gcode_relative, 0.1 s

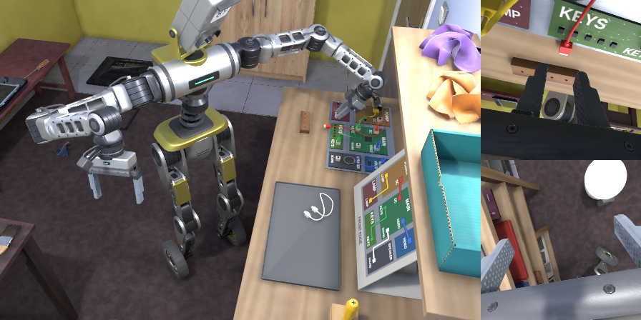R 397 -433 341, 27 -16 -95, -73 -68 -9, 110. L 261 542 85, -38 -41 -83, 74 -68 0, 30. Base. Camera 1157 -567 1167, -59 40 -70, 57 82 0

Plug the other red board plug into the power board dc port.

T2 G91 G1 X-0.2 Y0.1 Z-0.3
